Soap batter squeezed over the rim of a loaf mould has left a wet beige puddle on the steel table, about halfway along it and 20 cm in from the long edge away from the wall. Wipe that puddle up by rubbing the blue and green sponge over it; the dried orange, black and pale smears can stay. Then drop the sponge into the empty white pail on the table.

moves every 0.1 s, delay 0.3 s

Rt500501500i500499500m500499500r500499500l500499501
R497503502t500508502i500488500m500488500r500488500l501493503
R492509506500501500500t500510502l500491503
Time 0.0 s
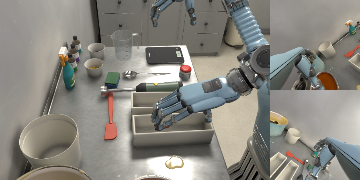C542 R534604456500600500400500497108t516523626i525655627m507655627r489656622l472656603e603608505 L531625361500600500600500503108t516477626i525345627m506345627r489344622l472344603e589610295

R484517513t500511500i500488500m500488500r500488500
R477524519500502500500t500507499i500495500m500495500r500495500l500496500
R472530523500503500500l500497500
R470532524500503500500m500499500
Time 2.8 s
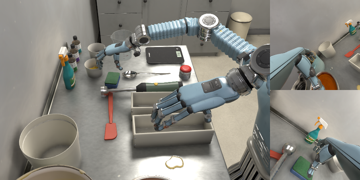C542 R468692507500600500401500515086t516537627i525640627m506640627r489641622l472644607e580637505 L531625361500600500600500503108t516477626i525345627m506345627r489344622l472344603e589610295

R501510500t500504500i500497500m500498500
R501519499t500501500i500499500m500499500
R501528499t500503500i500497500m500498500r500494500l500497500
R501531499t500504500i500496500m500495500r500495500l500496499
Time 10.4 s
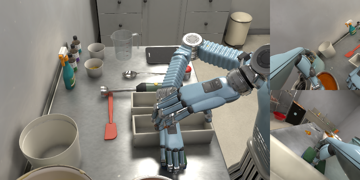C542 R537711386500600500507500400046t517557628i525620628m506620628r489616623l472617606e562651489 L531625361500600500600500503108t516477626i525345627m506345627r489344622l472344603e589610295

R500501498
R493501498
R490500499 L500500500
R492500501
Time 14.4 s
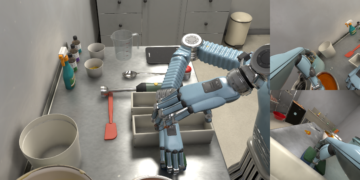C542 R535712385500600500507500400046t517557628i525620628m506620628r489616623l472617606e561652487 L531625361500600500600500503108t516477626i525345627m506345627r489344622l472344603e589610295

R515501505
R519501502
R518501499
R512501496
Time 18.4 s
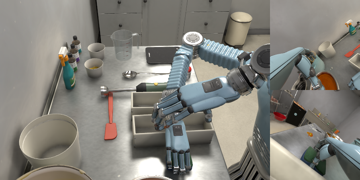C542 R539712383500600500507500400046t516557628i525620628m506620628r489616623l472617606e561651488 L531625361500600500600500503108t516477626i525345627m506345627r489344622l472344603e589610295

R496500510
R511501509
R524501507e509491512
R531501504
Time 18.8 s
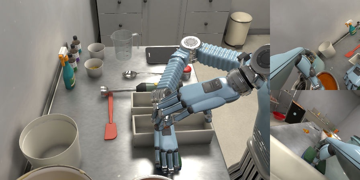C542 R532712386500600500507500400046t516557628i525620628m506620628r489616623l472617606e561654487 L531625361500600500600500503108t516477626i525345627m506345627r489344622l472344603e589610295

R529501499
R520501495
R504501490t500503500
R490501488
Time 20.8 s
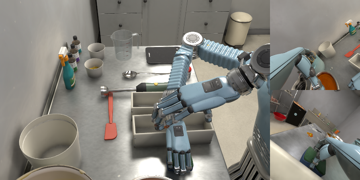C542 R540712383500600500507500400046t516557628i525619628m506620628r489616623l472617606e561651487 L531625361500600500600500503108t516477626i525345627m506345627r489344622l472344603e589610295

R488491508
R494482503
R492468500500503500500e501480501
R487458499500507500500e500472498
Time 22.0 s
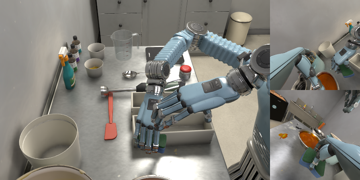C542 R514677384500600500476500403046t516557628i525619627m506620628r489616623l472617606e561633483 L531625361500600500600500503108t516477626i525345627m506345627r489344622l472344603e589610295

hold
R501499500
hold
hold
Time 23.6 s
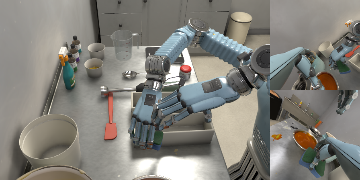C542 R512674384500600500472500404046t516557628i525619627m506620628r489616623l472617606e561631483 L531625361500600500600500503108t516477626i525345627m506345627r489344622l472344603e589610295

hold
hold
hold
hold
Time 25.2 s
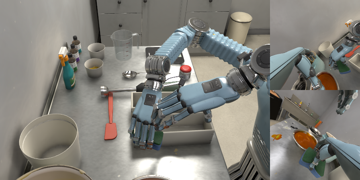C542 R512674384500600500472500404046t516557628i525619627m506620628r489616623l472617606e561631483 L531625361500600500600500503108t516477626i525345627m506345627r489344622l472344603e589610295

hold
hold
hold
hold
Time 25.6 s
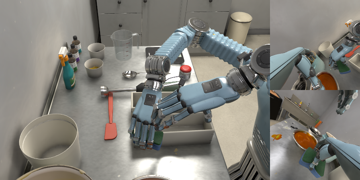C542 R512674384500600500472500404046t516557628i525619627m506620628r489616623l472617606e561631483 L531625361500600500600500503108t516477626i525345627m506345627r489344622l472344603e589610295

hold
hold
hold
hold
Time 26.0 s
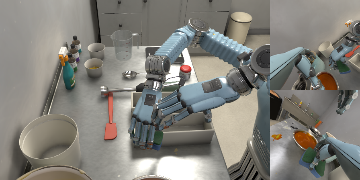C542 R512674384500600500472500404046t516557628i525619627m506620628r489616623l472617606e561631483 L531625361500600500600500503108t516477626i525345627m506345627r489344622l472344603e589610295

hold
R508503500500502500500
R517506501500504499500
R529509503500507499500
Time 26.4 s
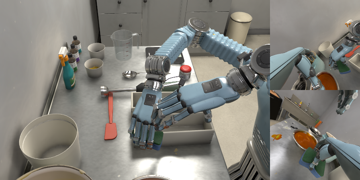C542 R512674384500600500472500404046t516557628i525619627m506620628r489616623l472617606e561631483 L531625361500600500600500503108t516477626i525345627m506345627r489344622l472344603e589610295

R538512505499509499500
R543516506499511498500
R544520506499511497500
R540525506499509497500
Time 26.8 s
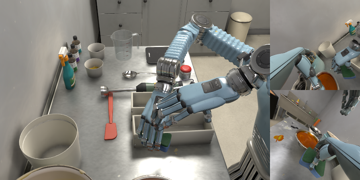C542 R523678385501600499463499407046t516557628i525619627m506620628r489616623l472617606e567626488 L531625361500600500600500503108t516477626i525345627m506345627r489344622l472344603e589610295

R532530506500507498500
R521535506500504498500
R511538505e494523504
R505539505e493525502
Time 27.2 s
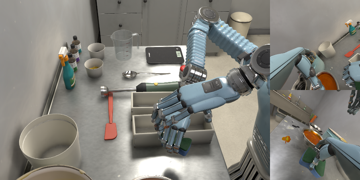C542 R541689388504600498450500414046t516557628i525619627m506620628r489616623l472617606e572625494 L531625361500600500600500503108t516477626i525345627m506345627r489344622l472344603e589610295

R503537505e494528503 Le500499501
R502530504e496524502
R501520502t500503500e497517500
R499510500e498509500
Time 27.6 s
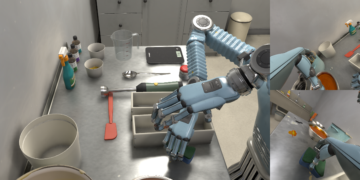C542 R544706390505600497449500414046t516557628i525619627m506620628r489616623l472617606e569637496 L531625361500600500600500503108t516477626i525345627m506345627r489344622l472344603e589610295

R498504500e499503500
R499502499e499502500
R501501499e499503499
R503501500e500501501
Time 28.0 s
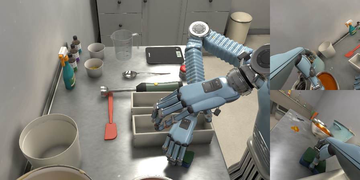C542 R544711390505600497449500414046t516557628i525619627m506620628r489616623l472617606e568641496 L531625361500600500600500503108t516477626i525345627m506345627r489344622l472344603e590610295

R504501502t500504500e502500503
R501500502e502499503
R498500501e500499499
R496500500e499499498
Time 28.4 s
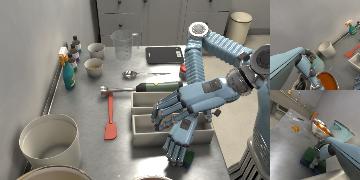C542 R545712390505600497449500414046t516557628i525619627m506620628r489616623l472617606e568642496 L531625361500600500600500503108t516477626i525345627m506345627r489344622l472344603e589610295

R496500499e499501499
R499501499e499503499
R502501498e499503500
R505500499e500502500
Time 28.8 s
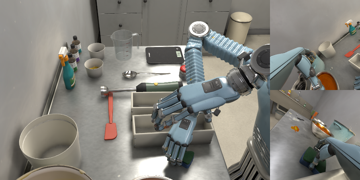C542 R544711390505600497449500414046t516557628i525619627m506620628r489616623l472617606e568641495 L531625361500600500600500503108t516477626i525345627m506345627r489344622l472344603e590610295

R505500501e502502503
R501500502e502500503
R497500502e501498501
R495501500e499499499
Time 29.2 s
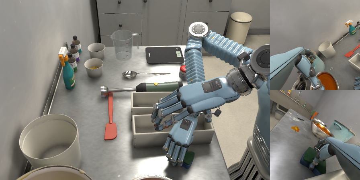C542 R545711390505600498449500414046t516557628i525619627m506620628r489616623l472617606e568642496 L531625361500600500600500503108t516477626i525345627m506345627r489344622l472344603e590610295

R495501499e498501497
R499500498e498501497
R504500498e499502499
R506501500e501503502
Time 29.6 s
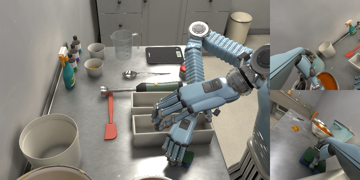C542 R543712390505600497449500414046t516557628i525619627m506620628r489616623l472617606e568641495 L531625361500600500600500503108t516477626i525345627m506345627r489344622l472344603e589610295

R506501502e502501502
R502500503
R497500502
R494501499
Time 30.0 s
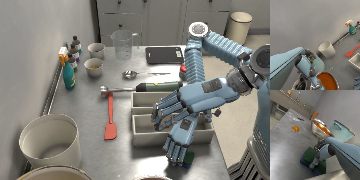C542 R545712390505600497449500414046t516557628i525619627m506620628r489616623l472617606e568642495 L531625361500600500600500503108t516477626i525345627m506345627r489344622l472344603e589610295

R495501497
R499500497
R503500498
R506500500
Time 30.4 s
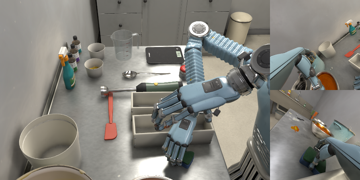C542 R543712390505600497449500414046t516557628i525619627m506620628r489616623l472617606e568641495 L531625361500600500600500503108t516477626i525345627m506345627r489344622l472344603e589610295

R506500502
R502501502
R496500501
R492497497
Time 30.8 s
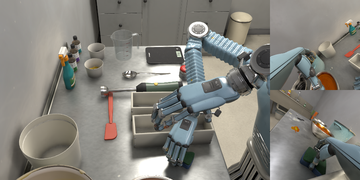C542 R545711390505600498449500414046t516557628i525619627m506620628r489616623l472617606e568641495 L531625361500600500600500503108t516477626i525345627m506345627r489344622l472344603e589610295

R490494494
R488495490
R488499488
R490503490
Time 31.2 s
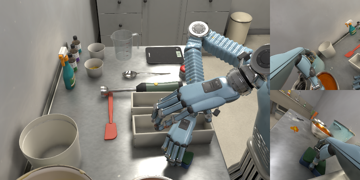C542 R542710389505600498449500414046t516557628i525619627m506620628r489616623l472617606e567640494 L531625361500600500600500503108t516477626i525345627m506345627r489344622l472344603e589610295

R494506494
R501505497
R505502498
R506502501
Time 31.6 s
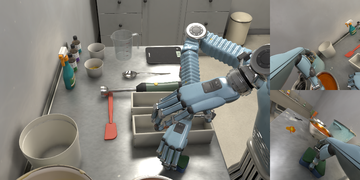C542 R538711385505600498449501414046t516557628i525619627m506620628r489616623l472617606e563641490 L531625361500600500600500503108t516477626i525345627m506345627r489344622l472344603e589610295

R505502504
R501501506
R496501505
R493501501
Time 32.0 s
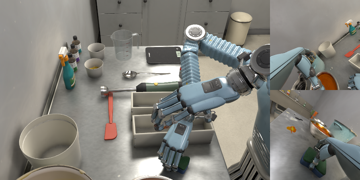C542 R539712385505600497449500414046t516557628i525619627m506620628r489616623l472617606e564642490 L531625361500600500600500503108t516477626i525345627m506345627r489344622l472344603e589610295

R493499498
R495493498
R496486498
R493475499500501501500
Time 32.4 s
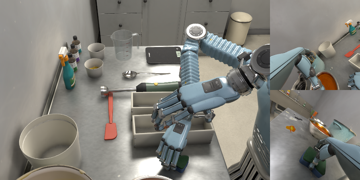C542 R537711385505600497449500414046t517557628i525619627m506620628r489616623l472617606e564641490 L531625361500600500600500503108t516477626i525345627m506345627r489344622l472344603e589610295

R489466499e505470495
R482463498501501501500e505466493
R476462498501502502500e505468491
R473463499501502502500
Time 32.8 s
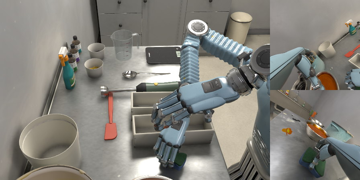C542 R534701385504600497448500415046t516557628i525619627m506620628r489616623l472617606e565632489 L531625361500600500600500503108t516477626i525345627m506345627r489344622l472344603e589610295

R472463499501502502500
R474466499501502502500
R476470499501502502500
R481477499
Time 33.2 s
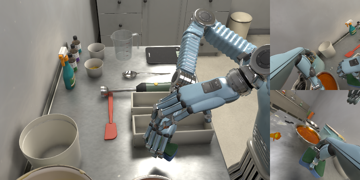C542 R522685384502600499446500416046t516557628i525619627m506620628r489616623l472617606e567620485 L531625361500600500600500503108t516477626i525345627m506345627r489344622l472344603e589610295

R488484499500501501500
R494492500
hold
hold
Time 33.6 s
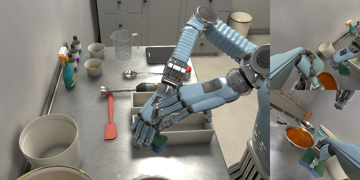C542 R514675384500600500444500417046t516557628i525619627m506620628r489616623l472617606e566618482 L531625361500600500600500503108t516477626i525345627m506345627r489344622l472344603e589610295

hold
R493497500499502501500
R483492501498504502500
R471487501497507504500e497497493
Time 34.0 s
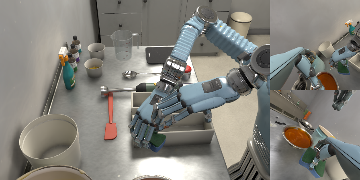C542 R513674384500600500444500417046t516557628i525619627m506620628r489616623l472617606e566618482 L531625361500600500600500503108t516477626i525345627m506345627r489344622l472344603e589610295

R462484501496509506500e496496490
R457481500495510507500e494497488
R454480501495511507500e493499487
R453480501495511507500e491500484
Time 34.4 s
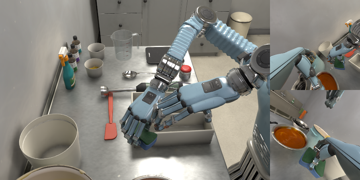C542 R501669384494600496436493423046t516557628i525619627m506620628r489616623l472617606e565617480 L531625361500600500600500503108t516477626i525345627m506345627r489344622l472344603e589610295

R452482501495512507500e490501481
R451485501495512507500e490504481
R451489501495511508500e487508478
R449494501495511508500e486510474
